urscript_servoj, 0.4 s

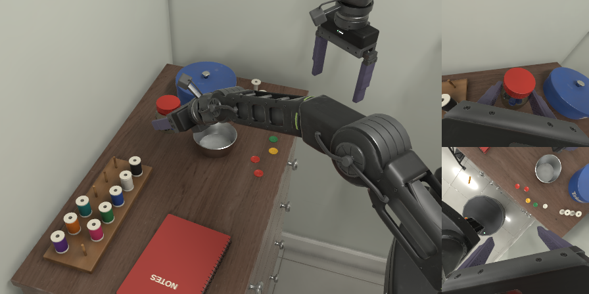R joints 59 -22 44 114 -4 77 111, 356 -305 230, 0 0 -100, 81 -59 0, 110. L joints -46 74 -25 55 -6 13 16, 737 -247 74, 70 -36 -61, -46 -89 0, 67. Torso joints 577. Camera 343 568 833, 22 -69 -69, -95 -31 1
servoj([1.0210, -0.3888, 0.7666, 1.9867, -0.0708, 1.3437, 1.9303]) # right
rq_move(0) # right
servoj([-0.8049, 1.2950, -0.4409, 0.9659, -0.0964, 0.2257, 0.2866]) # left
rq_move(100) # left
set_torso([0.577])

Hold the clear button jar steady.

servoj([1.1413, -0.0334, 1.1956, 1.8523, -0.3289, 1.3367, 2.3345]) # right
rq_move(93) # right
servoj([-0.8074, 0.9994, -0.3686, 1.4368, -0.1559, 0.0246, 0.1711]) # left
rq_move(123) # left
